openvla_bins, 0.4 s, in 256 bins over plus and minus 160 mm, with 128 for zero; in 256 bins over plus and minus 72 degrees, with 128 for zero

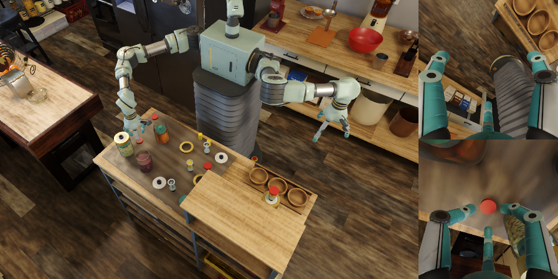R -384 -24 1494, 2 62 79, -66 60 -45, 52, tips 0 -34 146, 29 17 147, -29 17 147. L 513 -42 1219, 1 62 79, -77 51 -38, 142, tips 0 82 147, 71 -41 147, -71 -41 147. Base. Camera 1221, -1 -62 -79

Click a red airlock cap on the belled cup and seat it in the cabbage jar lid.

128 141 144 128 128 128 94 128 128 128 128 128 128 128 128 128 128 128 128 128 128 128 255 128 128 128 128 128 128 128 128 128 128 128 128
